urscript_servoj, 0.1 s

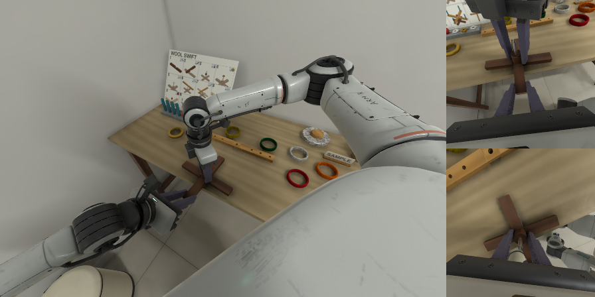R joints 91 37 -102 106 -92 79 165, 431 -146 31, 0 0 -100, -100 10 0, 41. L joints 57 34 -84 122 -137 56 27, 389 -57 19, 29 -60 -75, -90 -43 0, 29. Torso joints 301. Base. Head -32 47. Camera 138 -42 490, 58 -36 -73, -52 -85 0
servoj([1.5949, 0.6541, -1.7799, 1.8577, -1.6032, 1.3786, 2.8723]) # right
rq_move(174) # right
servoj([0.9968, 0.5854, -1.4600, 2.1369, -2.3945, 0.9704, 0.4703]) # left
rq_move(197) # left
set_torso([0.301])
set_base([0.000, 0.000, 0.0000])
set_head([-0.5500, 0.8181])

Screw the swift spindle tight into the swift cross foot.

servoj([1.5957, 0.6542, -1.7778, 1.8579, -1.6019, 1.3813, 2.7806]) # right
servoj([0.9952, 0.5855, -1.4597, 2.1376, -2.3977, 0.9703, 0.4722]) # left
rq_move(213) # left
set_base([0.000, 0.000, -0.0001])
set_head([-0.5475, 0.8176])
